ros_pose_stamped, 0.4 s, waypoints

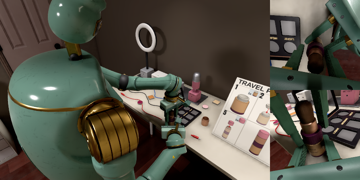R 446 15 27, 52 81 -27, 84 -54 0, 37. L 449 18 62, 0 0 -100, -100 -4 0, 48. Base. Camera 7 -514 704, 35 75 -56, 87 -48 -9
right_pose: {position: {x: 0.4465, y: 0.0151, z: 0.0267}, orientation: {x: -0.700, y: -0.382, z: -0.529, w: 0.291}}
right_gripper: {position: 0.0365}
left_pose: {position: {x: 0.4492, y: 0.0182, z: 0.0620}, orientation: {x: 0.722, y: -0.691, z: 0.003, w: 0.000}}
left_gripper: {position: 0.0479}
base: {forward: 0.0000, left: 0.0000, turn_left: 0.000}

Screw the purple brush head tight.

right_pose: {position: {x: 0.4462, y: 0.0150, z: 0.0258}, orientation: {x: -0.701, y: -0.382, z: -0.527, w: 0.291}}
right_gripper: {position: 0.0000}
left_pose: {position: {x: 0.4488, y: 0.0189, z: 0.0615}, orientation: {x: 0.758, y: -0.653, z: -0.001, w: 0.003}}
base: {forward: 0.0002, left: -0.0001, turn_left: -0.001}
